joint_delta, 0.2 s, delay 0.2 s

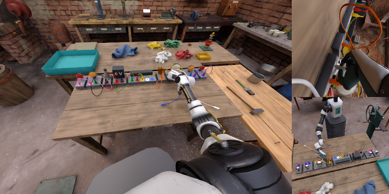R joints 26 37 73 55 -30 -93, 643 -534 849, 69 -56 -46, 64 77 4, 1, tips 15 35 105, 18 57 108, 7 45 63, -10 43 55, -22 42 51. Torso joints 297. Base. Camera 98 -34 1391, 57 -27 -77, -39 -92 3

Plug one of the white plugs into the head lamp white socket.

R497498490511505486499t505516492i504483489m500500501r499500500l500500500 B500500500
